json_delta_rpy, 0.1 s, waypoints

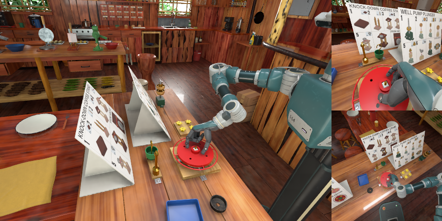R 472 21 74, 21 46 -86, 91 -42 -1, 34, tips 16 14 124, 15 83 125, 6 43 72, -10 41 62, -21 39 56. Base. Camera 587 576 593, 3 -85 -52, -100 -6 4

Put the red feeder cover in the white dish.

{"arm": {"position": {"x": 0.4, "y": -4.5, "z": 16.6}, "rotation": {"roll": -0.2, "pitch": 0.2, "yaw": 0.4}, "grip": 0.34, "thumb": {"thumb_x": -1.0, "thumb_y": 3.0, "thumb_z": 0.0}, "index": {"index_x": -1.0, "index_y": 0.0, "index_z": 0.0}, "middle": {"middle_x": 0.0, "middle_y": 0.3, "middle_z": 0.9}, "ring": {"ring_x": 0.0, "ring_y": -1.0, "ring_z": 4.0}, "little": {"little_x": 0.0, "little_y": 0.0, "little_z": 3.0}}, "base": {"forward": 0.0, "left": 0.1, "turn_left": 0.0}}
